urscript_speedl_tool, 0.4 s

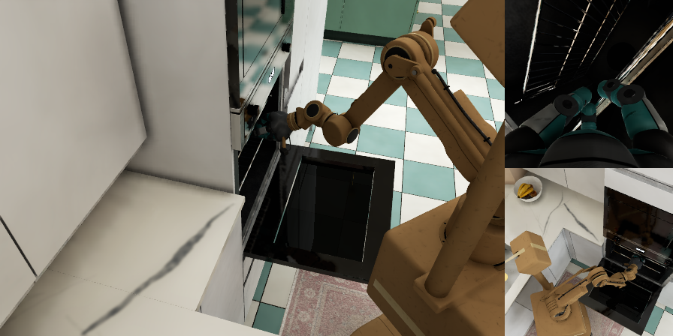R 26 881 1143, -82 52 25, -49 -86 16, 18, tips 0 -7 118, 21 12 120, -23 13 121. Camera 874, 0 68 74, 100 0 0

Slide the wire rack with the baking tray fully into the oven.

speedl(in_tool([0.000, 0.003, 0.004, 0.00, 0.00, 0.00]), a=5)
rq_move(243)
set_thumb([0.000, -0.004, 0.002])
set_index([-0.014, -0.008, 0.005])
set_middle([0.018, -0.009, 0.003])
